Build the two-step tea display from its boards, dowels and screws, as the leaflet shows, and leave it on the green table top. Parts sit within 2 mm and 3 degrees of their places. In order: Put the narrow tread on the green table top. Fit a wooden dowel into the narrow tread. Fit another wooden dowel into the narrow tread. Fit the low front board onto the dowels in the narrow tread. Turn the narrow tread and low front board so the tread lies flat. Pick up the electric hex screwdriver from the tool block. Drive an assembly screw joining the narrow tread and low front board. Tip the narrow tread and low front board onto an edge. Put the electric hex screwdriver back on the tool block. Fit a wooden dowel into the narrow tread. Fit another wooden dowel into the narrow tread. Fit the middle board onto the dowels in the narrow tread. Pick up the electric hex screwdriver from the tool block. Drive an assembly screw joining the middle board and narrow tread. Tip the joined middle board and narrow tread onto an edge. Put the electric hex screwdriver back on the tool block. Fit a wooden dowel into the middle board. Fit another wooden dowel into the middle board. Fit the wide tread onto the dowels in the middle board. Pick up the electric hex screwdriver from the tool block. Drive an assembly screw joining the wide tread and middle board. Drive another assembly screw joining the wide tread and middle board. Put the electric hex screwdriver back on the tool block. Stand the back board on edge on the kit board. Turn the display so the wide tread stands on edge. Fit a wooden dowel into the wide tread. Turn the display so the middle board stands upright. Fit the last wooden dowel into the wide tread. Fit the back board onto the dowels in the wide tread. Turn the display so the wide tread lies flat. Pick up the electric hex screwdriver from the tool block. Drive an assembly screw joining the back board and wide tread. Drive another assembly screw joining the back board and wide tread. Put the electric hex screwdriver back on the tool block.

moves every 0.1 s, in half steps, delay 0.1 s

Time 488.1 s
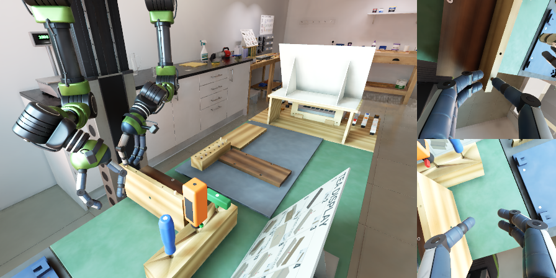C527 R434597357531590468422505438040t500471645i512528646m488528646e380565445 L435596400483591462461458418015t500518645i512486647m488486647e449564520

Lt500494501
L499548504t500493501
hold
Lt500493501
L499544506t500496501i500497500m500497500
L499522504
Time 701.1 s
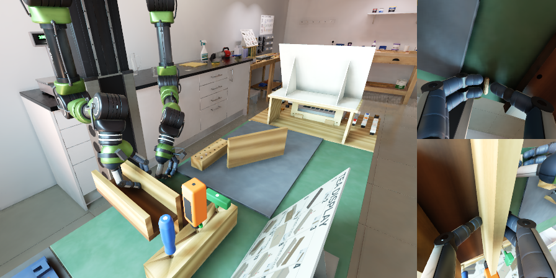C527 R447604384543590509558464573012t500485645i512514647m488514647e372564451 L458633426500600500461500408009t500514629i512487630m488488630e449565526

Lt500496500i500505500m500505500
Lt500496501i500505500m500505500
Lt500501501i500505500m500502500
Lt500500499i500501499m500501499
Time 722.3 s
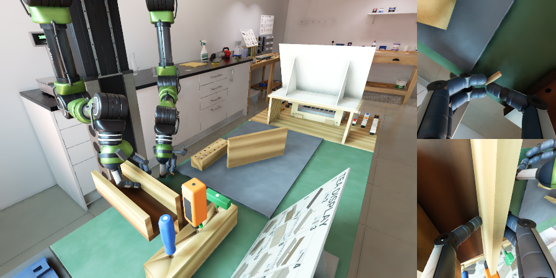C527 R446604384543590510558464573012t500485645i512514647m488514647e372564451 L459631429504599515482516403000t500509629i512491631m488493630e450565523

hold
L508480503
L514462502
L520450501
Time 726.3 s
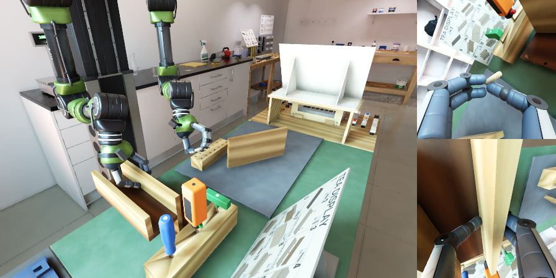C527 R446604384543590510558464573012t500485645i512514647m488514647e372564451 L496590405557544430441581503000t500509629i512491631m488493630e450565525

L488484486504536476500
L486486488504536476500
L483486489504536474500
L483488491502536474500
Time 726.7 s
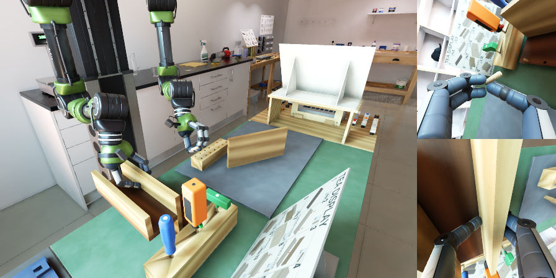C527 R446604384543590510558464573012t500485645i512514647m488514647e372564451 L493587402546538419457589517000t500509629i512491631m488493630e450565525

L481490493504536474500
L481492495504536476500
L480492497504534476500
L486494498502524484500
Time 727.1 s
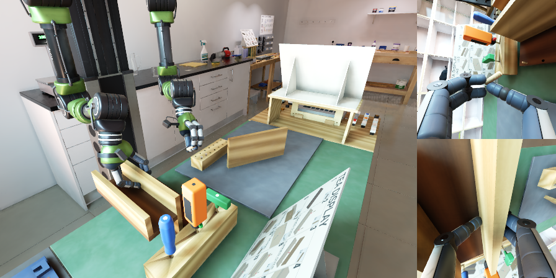C527 R446604384543590510558464573012t500485645i512514647m488514647e372564451 L489586400532533411477593527000t500509629i512491631m488493630e450565526

L492498501501512492500
hold
hold
hold
L492498501502512490500
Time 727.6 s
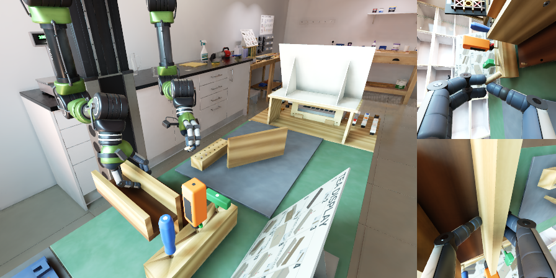C527 R446604384543590510558464573012t500485645i512514647m488514647e372564451 L488585400526533409484594529000t500509629i512491631m488493630e450565526

L484496500503526482500
L478496501506534477500
L475498502506536475500
L475500504506536475500
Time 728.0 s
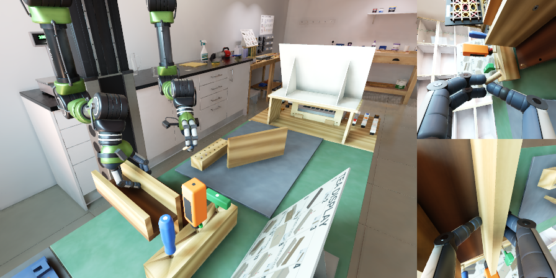C527 R446604384543590510558464573012t500485645i512514647m488514647e372564451 L485585399518532407496595532000t500509629i512491631m488493630e450565526

L475500506506538475500
L476502509506536477500
L476504510506536477500
L478504511506536475500
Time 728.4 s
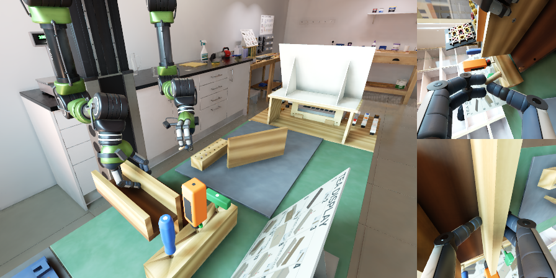C527 R446604384543590510558464573012t500485645i512514647m488514647e372564451 L481585400501534406518592534000t500509629i512491631m488493630e450565527

L478506513506536475500
L477506515506536475500
L479508517506536475500
L479510517508536475500
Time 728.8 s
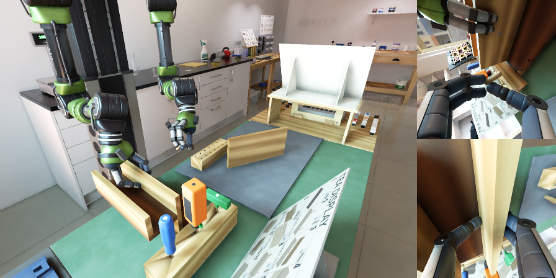C527 R446604384543590510558464573012t500485645i512514647m488514647e372564451 L476587402486539409540586531000t500509629i512491631m488493630e449565528

L481512519508536477500
L483512522508536477500
L484512524508538477500
L484514524508538475500
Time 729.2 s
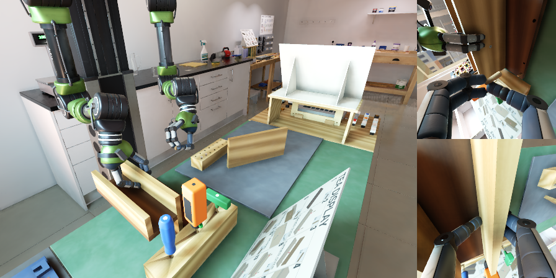C527 R446604384543590510558464573012t500485645i512514647m488514647e372564451 L472589405472546416559578523000t500509629i512491631m488493630e449565528

L484514526508536475500
L486514526508536475500
L488514528508536475500
L491516529510536477500
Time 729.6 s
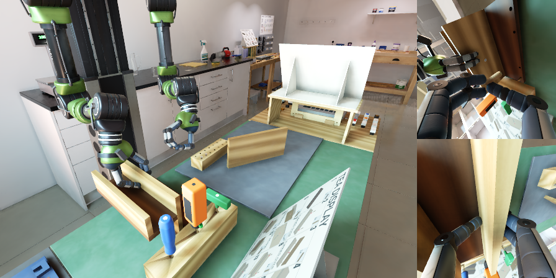C527 R446604384543590510558464573012t500485645i512514647m488514647e372564451 L470592410461556426574566511000t500509629i512491631m488493630e449565529

L493516531510536477500
L495516532510536477500
L497516532508536475500
L499516534510536475500
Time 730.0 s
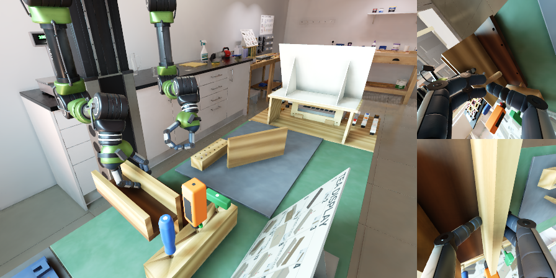C527 R446604384543590510558464573012t500485645i512514647m488514647e372564451 L468595415455566440584554496000t500509629i512491631m488493630e449565529

L501516535510536475500
L503516535510536477500
L505516533510538477500
L509514534510536477500
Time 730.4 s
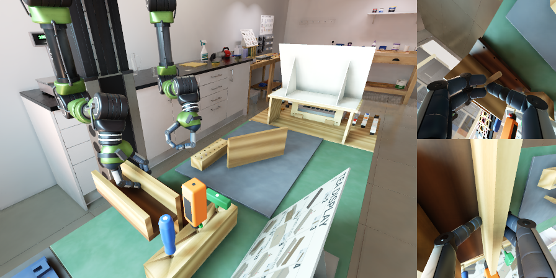C527 R446604384543590510558464573012t500485645i512514647m488514647e372564451 L468599422454576454589542479000t500509629i512491631m488493630e449565530

L509514534510536475500
L511514536510536475500
L513512534512536476500
L517510535512536477500
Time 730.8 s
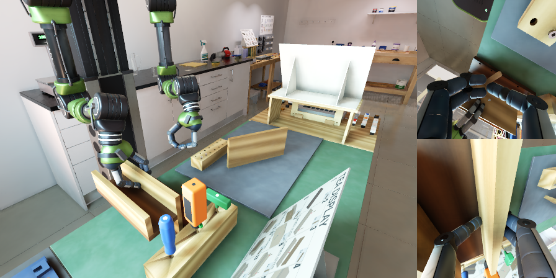C527 R446604384543590510558464573012t500485645i512514647m488514647e372564451 L470602429458586472586529459000t500509629i512491631m488493630e448565531

L517510533512536477500
L519510533512536477500
L519510533512536476500
L521508532512536477500
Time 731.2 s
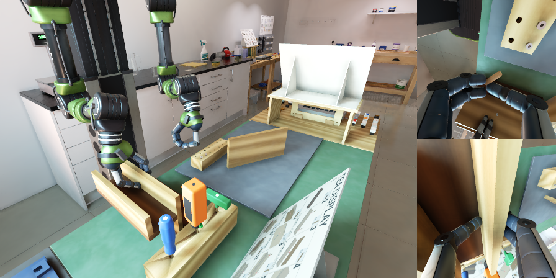C527 R446604384543590510558464573012t500485645i512514647m488514647e372564451 L474604434465592485580522444000t500509629i512491631m488493630e448565531

L520508529511534479500
L515518521508524485500
L506530511503512492500
L501538504
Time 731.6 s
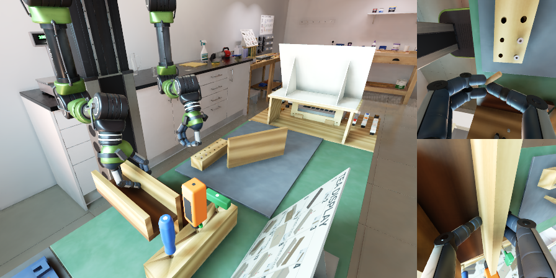C527 R446604384543590510558464573012t500485645i512514647m488514647e372564451 L478606439475597498569516430000t500509629i512491631m488493630e448565532

L499540504
L500538502
L498536502
L498524502
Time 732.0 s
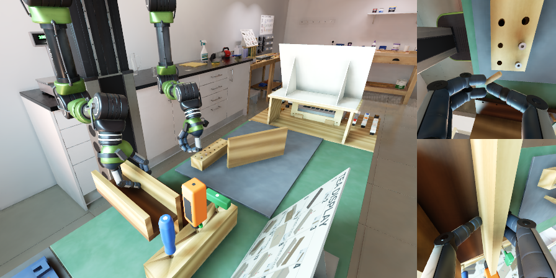C527 R446604384543590510558464573012t500485645i512514647m488514647e372564451 L478613440476597499568516428000t500509629i512491631m488493630e448565533

L498512502
hold
hold
hold
